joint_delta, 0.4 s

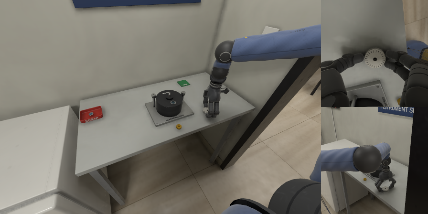R joints 125 61 -134 119 -72 8 -25, 623 -440 9, -1 -1 -100, -98 21 1, 54, tips 0 -39 164, 15 38 165, -15 38 165. Torso joints 587. Base. Head -13 43. Camera 136 -27 569, 71 -17 -68, -23 -97 0

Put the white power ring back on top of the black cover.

R500501500501501499500492t500505495i500495495m500495495 B500500500
